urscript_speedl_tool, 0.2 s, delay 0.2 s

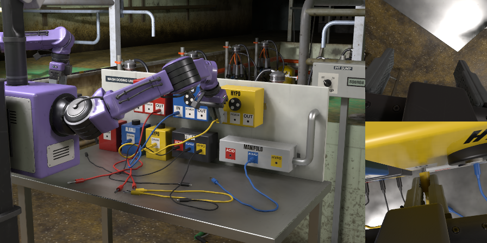R 131 398 1839, 26 87 43, 85 0 -52, 13. L -484 329 1981, -14 99 1, -11 0 -99, 94. Base. Camera 610, 0 22 98, 100 0 0

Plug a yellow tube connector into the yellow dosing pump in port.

speedl(in_tool([0.047, 0.002, 0.029, 0.00, 0.00, 0.00]), a=5) # right
rq_move(254) # right
speedl(in_tool([0.000, 0.000, 0.000, 0.00, 0.00, 0.00]), a=5) # left
rq_move(1) # left
set_base([-0.001, 0.000, -0.01])
